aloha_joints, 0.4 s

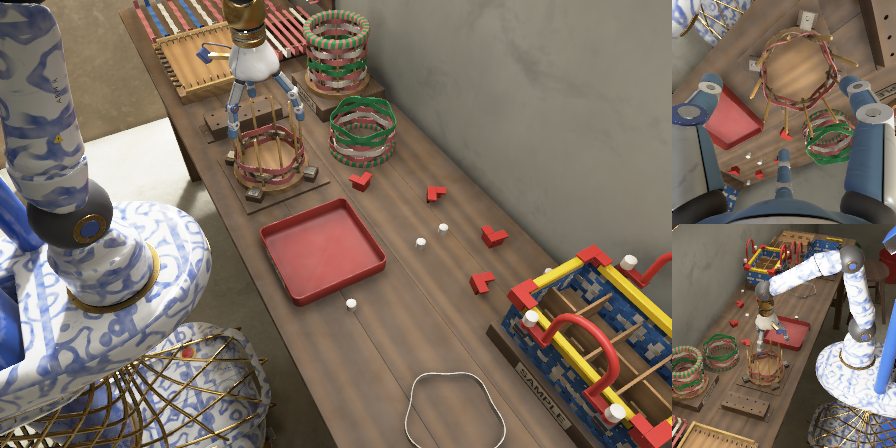R joints -20 9 1 110 -1 62 -2, 422 140 191, 0 -1 -100, 92 40 0, 137, tips 0 -80 147, 65 37 148, -65 37 148. Torso joints 475. Base. Camera 195 -593 757, 29 56 -77, 88 -48 -1
[-0.356, 0.149, 0.022, 1.915, -0.014, 1.080, -0.031, 0.96, 0.000, -0.080, 0.147, 0.065, 0.037, 0.148, -0.065, 0.037, 0.148, 0.475, 0.000, 0.000, 0.000]

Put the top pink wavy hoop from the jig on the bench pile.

[-0.372, 0.205, 0.032, 1.844, -0.019, 1.089, -0.003, 1.00, 0.000, -0.096, 0.139, 0.083, 0.048, 0.137, -0.083, 0.048, 0.137, 0.475, 0.000, 0.000, 0.000]
